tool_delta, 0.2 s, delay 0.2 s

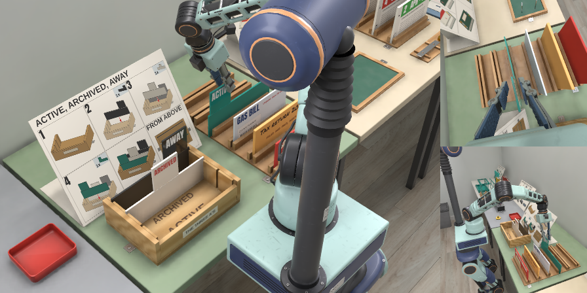R 8 1073 1409, 29 91 31, 72 0 -69, 30. Base. Camera 1237, 0 68 73, 100 0 0

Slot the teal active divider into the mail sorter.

R488500525500500500500 B500500500
